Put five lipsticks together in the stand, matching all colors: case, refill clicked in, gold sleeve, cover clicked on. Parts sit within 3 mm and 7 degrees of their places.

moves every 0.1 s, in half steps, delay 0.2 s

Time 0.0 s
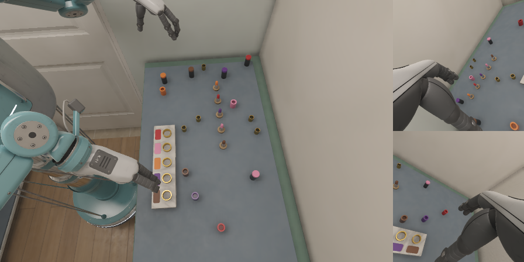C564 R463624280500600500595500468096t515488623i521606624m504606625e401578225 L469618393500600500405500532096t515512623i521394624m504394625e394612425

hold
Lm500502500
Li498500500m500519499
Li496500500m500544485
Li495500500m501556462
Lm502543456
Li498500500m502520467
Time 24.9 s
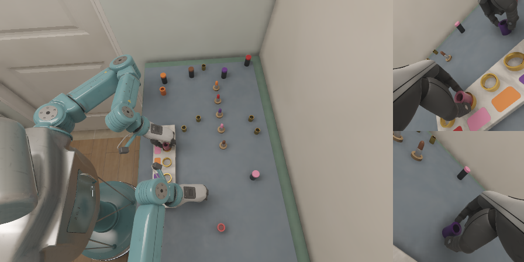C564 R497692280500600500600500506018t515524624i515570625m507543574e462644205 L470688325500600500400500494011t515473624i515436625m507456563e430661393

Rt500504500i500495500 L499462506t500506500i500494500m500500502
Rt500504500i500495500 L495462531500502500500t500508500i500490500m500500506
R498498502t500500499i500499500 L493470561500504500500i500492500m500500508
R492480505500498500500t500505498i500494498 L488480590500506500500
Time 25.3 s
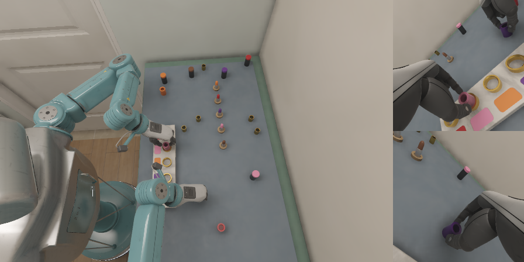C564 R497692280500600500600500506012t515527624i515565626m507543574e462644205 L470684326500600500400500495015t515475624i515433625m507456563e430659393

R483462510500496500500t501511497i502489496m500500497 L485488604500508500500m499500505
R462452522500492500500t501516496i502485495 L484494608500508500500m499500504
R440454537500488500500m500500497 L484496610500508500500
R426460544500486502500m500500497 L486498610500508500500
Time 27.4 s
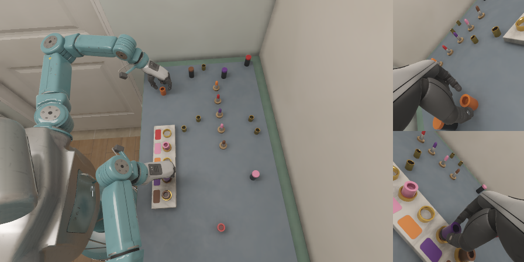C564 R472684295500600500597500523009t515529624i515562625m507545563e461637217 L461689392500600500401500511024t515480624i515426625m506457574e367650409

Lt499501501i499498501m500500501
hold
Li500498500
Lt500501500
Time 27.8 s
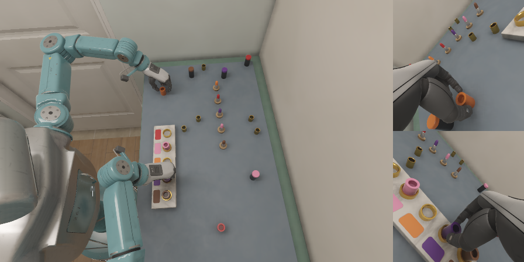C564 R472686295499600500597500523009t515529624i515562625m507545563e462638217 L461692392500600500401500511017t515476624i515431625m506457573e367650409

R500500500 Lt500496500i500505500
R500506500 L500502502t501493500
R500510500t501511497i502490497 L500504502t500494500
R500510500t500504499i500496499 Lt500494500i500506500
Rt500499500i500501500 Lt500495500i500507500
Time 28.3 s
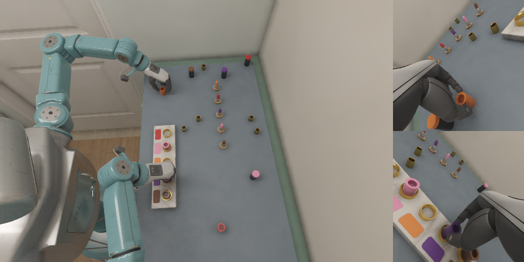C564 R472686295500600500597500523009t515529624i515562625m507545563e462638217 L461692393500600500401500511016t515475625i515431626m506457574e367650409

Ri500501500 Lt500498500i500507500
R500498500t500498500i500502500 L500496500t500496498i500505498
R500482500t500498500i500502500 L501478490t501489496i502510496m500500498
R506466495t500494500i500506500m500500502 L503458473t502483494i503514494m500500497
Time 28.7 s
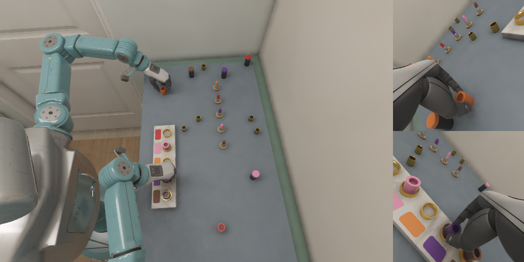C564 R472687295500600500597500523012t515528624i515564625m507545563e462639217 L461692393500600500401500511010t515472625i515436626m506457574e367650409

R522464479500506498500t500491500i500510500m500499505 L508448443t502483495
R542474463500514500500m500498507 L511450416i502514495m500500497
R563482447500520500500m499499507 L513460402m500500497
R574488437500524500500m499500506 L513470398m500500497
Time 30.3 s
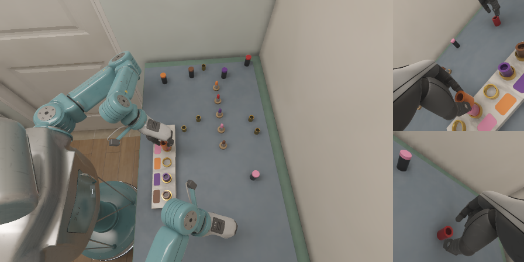C564 R518684256500600500596500473027t515518624i515575625m506543574e460641197 L470676319500600500401500511009t515470624i516437625m506456563e434655389

R500500502 L501524490e502504498
Le500504500
hold
hold
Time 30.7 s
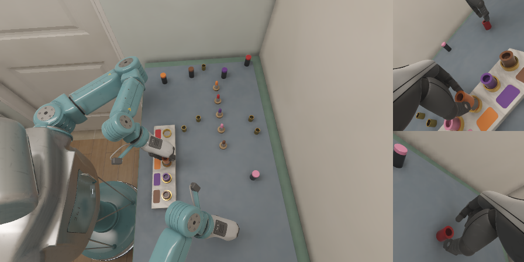C564 R519686255500600500596500472027t515518624i515575625m506543574e460642197 L471682310500600500401500511009t515470624i516437625m506456563e440654383

hold
L500500500
R500504500 L500504500
R500512500 L498508502
R498520500i500499500 L496510502
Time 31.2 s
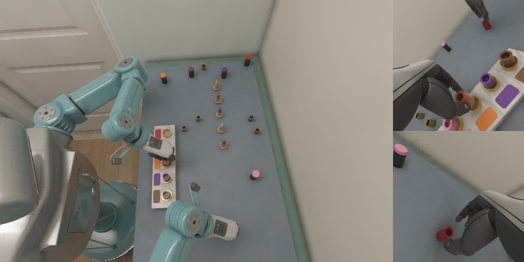C564 R519686255500600500596500472027t515518624i515575625m506543574e460642197 L471683310500600500401500511009t515470624i516437625m506456563e439655384

R498522502t500504500i500496500 L498510500
R500520502t501502500i500498500 L500510500
R500516500t501503500i500498500 L500510500
R500510500t501508499i501492499m500500498 L500508500
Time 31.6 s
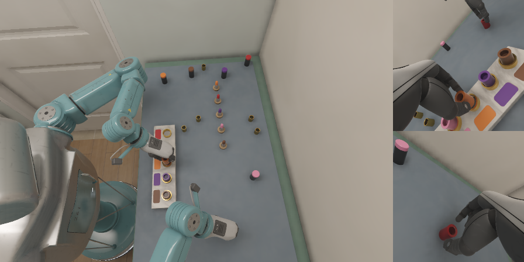C564 R519689255500600500596500471026t515518624i515574625m506543574e461644197 L471684311500600500401500511009t515470624i516437625m506456563e439656384

R500504500t500500501i500499500m500500501
Rt500505499i500494499m500500499
Rt499498501i499503501m500500502
Lt503485495m500499500
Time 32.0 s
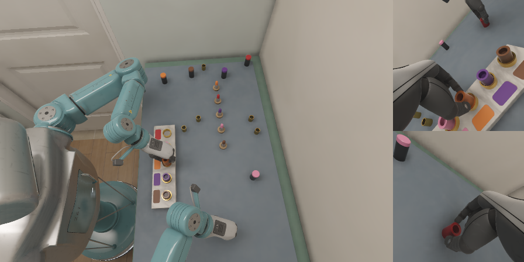C564 R519692255500600500596500472017t516524624i516569625m506543573e461645197 L471686310500600500401500511009t515470624i516437625m506456563e439657384

R500500500t500503501i500497501 L500502500
R500502500t500505500i500494500 L500508500
Rt500506500i500493500 L500510500t501492498i501508498
R500502500t500506500i500493500 L500508500t499500500i500501500m500501500
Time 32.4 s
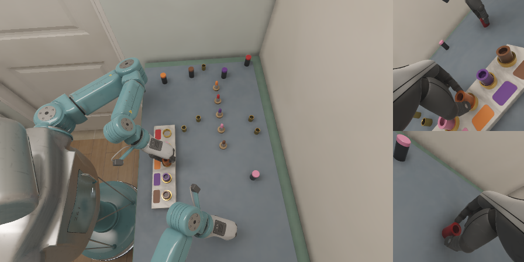C564 R519692255500600500596500472017t515524625i515569626m506543574e461645197 L471686310500600500401500511009t516470624i516436625m506455563e439657384

Rt500505500i500493500 L500504500t499501500i500499500
Rt500502499i500496499 Lt499502500i500499500
R497488506500498500500t500508497i501490496m500500498 L500490502t500502500i500498500
R490468517500494500500t501514495i502485494m500500497 L500472502t500502500i500497500
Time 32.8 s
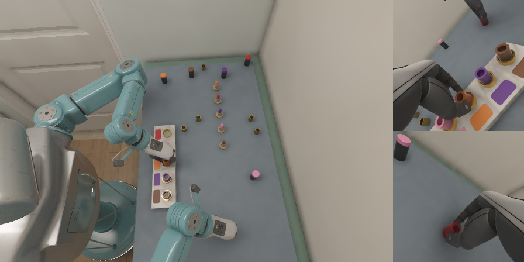C564 R519692255500600500596500472010t515528625i515564627m506543575e461645197 L471688310500600500401500511011t515472624i516435626m506456563e439658384

R476452539500486500500t502517495i503485495 L508462515t500508500i500492500m500501504
R461450565500476500500t502517495m500500497 L523466540500498500500t500509500i500492500m500501507
R451458586500470500500m500500497 L537476564500496500500m500501507
R446468595500468500500m500500497 L545482583500494500500i499497500m500500506
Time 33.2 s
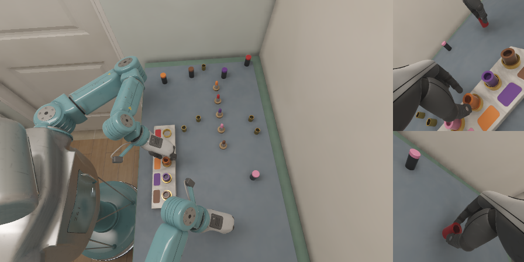C564 R515685261500600500598500479009t515529624i516562625m506543572e461642198 L472682313500600500401500511018t515476624i516430626m506456565e439655385

R444474595500466500500m500500497 L550486591500494500500t500499500i499501499m500500505
R444478595500466500500 L553488595500494500500i499501500e450498540
R444482595500466500500i501485495m500500497 L553492595
R444486597500466500500 L553492595502496498500m500499501
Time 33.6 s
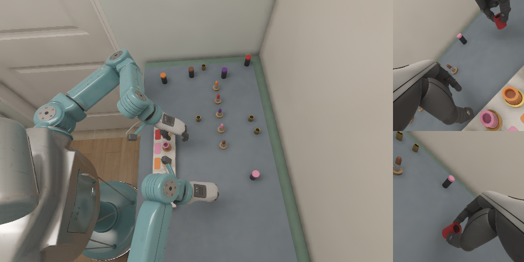C564 R502678283500600500600500506009t515529624i516562625m506543568e461637210 L483678333499600500400499507023t515480624i515426625m506457573e427655396

R444490597500466500500m500500497 L553496595502494498500
R444492597502466500500 L553496595500494498500
R442494595502466500500m500501497 L551498595500494500500i500503499
R442496597500466502500e481478564 L553498595500494500500t500495500i501507499m500500499
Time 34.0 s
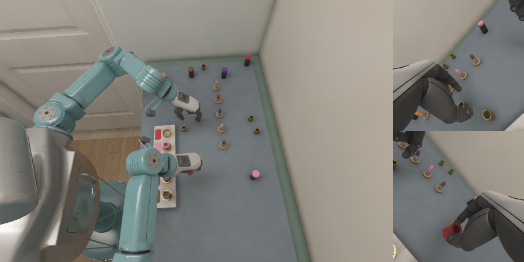C564 R492675302501600499596500528009t515529624i515562625m506543565e461636220 L493677351500600500400500504023t515480624i515426626m506456574e421656399

R444500597500466502500 L553498595502494498500t500499500i500503500m500500501
R444504597500466500500 L553500595502494498500t500497500i500503500m499500500
R444512593502468500500e477502567 L553502595502494500500t500500501i500498500m500500501
R447518588502468500500e473498565 L553504595500494500500i500499500
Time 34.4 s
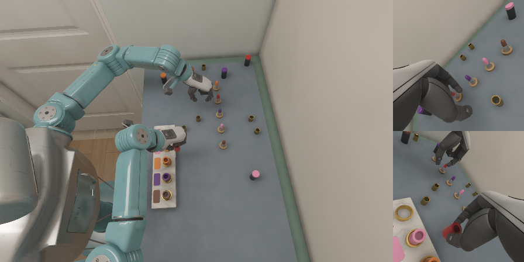C564 R480675322500600499586500551009t515529624i515562625m506544563e458633235 L505676371500600500400500500018t515477624i515430625m506456574e420656400

R459526569502474500500e479506551 L550506589500494498500
R477536543502484500500 L547508581
R490532519 L539516562502496500500t500500499
R497516506500498500500 L525522540
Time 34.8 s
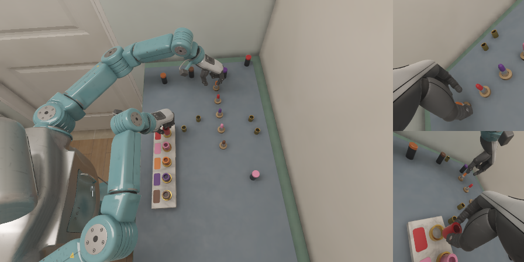C564 R470680339500600500574500568009t515529624i515562625m506544563e453633248 L515678391500600499400500496019t515477625i515429625m506456575e424656398

L512520519
hold
hold
hold
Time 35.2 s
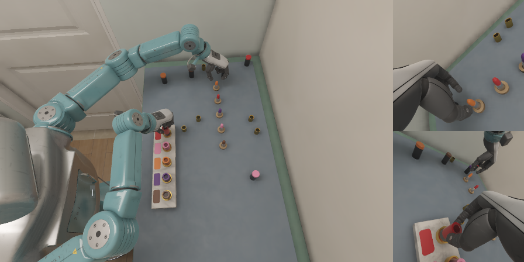C564 R469683341500600500572500569009t515529624i515562625m506544563e452636250 L520681399500600500400500494019t515477624i515429625m506456575e428656395

hold
R500502500 L500510500
R498506498 L500520500
R498508498 L500528500
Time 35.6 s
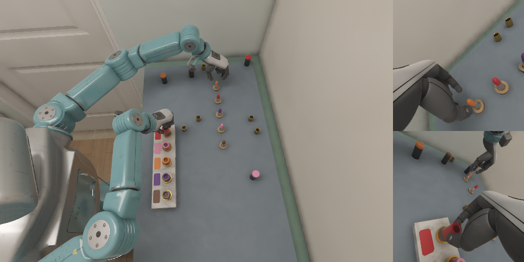C564 R469683341500600500572500569009t515529624i515562625m506544563e452636250 L520682399500600500400500494019t515477624i515429625m506456575e428656395

R500508500 L500532500t500498500i500502500e491508507
R500510500 L500532500t500499500
R500510500 L502526500t500494499i500506499m500500498
R500506500 L500518500t500497500i500503500m499500500
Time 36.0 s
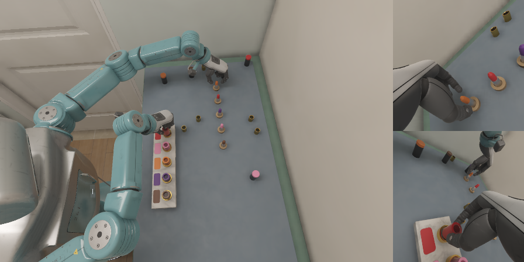C564 R469684340500600500573500569009t515529624i515562625m506544563e453636250 L520688399500600500400500494018t515476624i515430625m506456575e427658396

L500510500t500496499i500504499m500500499
L500506500t500501501i500500501m500500501
Lt500499500i500502500
Lt501494499i501507498m500500498
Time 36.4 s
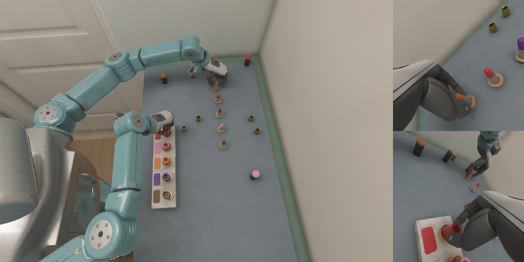C564 R469686341500600500573500569009t515529624i515562625m506544563e453637250 L520691399500600500400500494012t515472623i516434625m506457574e426660396

Lt500500501i499500500m500500501
Lt499500501i499501501m500500501
R500506500 Lt499498501i499500501
R500510500t503512497i502489497 L500502500t499495500i500504500
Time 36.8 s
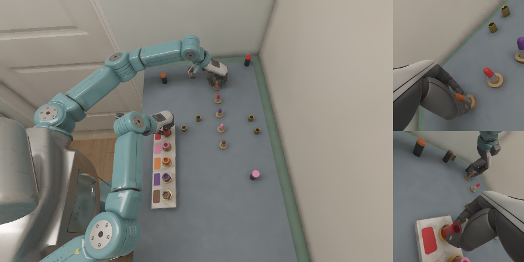C564 R469686341500600500572500569009t515529624i515562625m506544563e453637250 L520692399500600500400500494009t516471624i516436625m506457574e426660396

R500510500t501504499i501496499 Lt500494500i501506500
R500506500t500499500i500501500 Lt500495500
Rt499499500 Lt500495500i500505500
R500498500t500498500i500501500 Lt501496499i501504499m500500499
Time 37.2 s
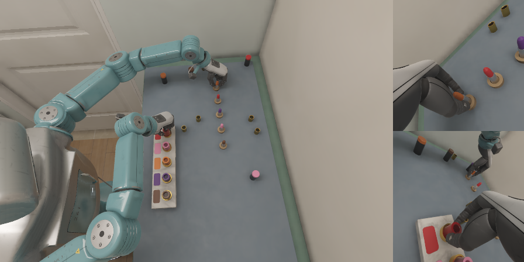C564 R469687341500600500572500569010t515529624i516563626m506544563e453638250 L520692399500600500400500494004t515467625i516439626m506457575e426660396

R502480498t500498500i500502500 L500492500t501490496i501510496m500500497
R505464493500502500500t500494500i500507500m500500502 L500484500t502485494i503515494
R521462473500506500500t500491500i500511500m500498504 L500474500t502484494m500500497
R539470453500510500500t500493500i500509500m500498507 L498472496i503515495m500500497
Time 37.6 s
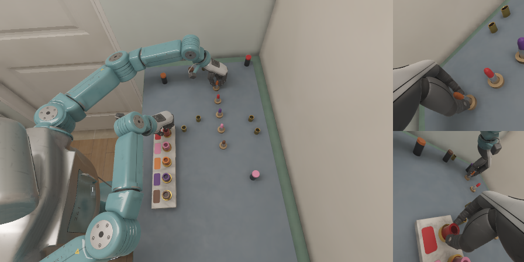C564 R469685340500600500573500569014t515526624i515565626m506544563e453637250 L520691399500600500400500494002t515466624i516441625m506456573e426660396

R557476435500514500500m500499507 L494468483500502500500m500500497
R564482426500516500500t500501500i500499500m500500506 L486466465500504500500i502515494m500500497
R568484420500518500500m500501504 L473468441500508500500m500500497
R567488418500518500500m500501503 L463472420500510500500
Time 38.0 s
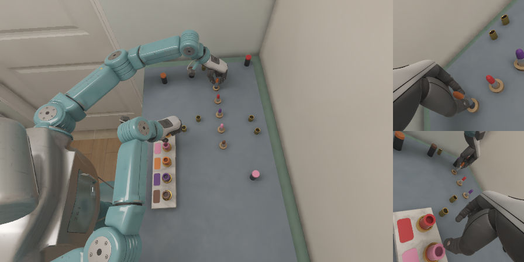C564 R478679330500600500578500563025t515519624i515575626m506543570e455634242 L519685396500600500400500495001t515465624i517441626m506456569e427658396

R568490420500518500500 L457478406500512500500m500500497
R570492420500516500500 L455480402500514500500e485494510
R570492420500516500500 L455484402498514500500m500500497e489492507
R568492420498518500500 L455486402498514502500
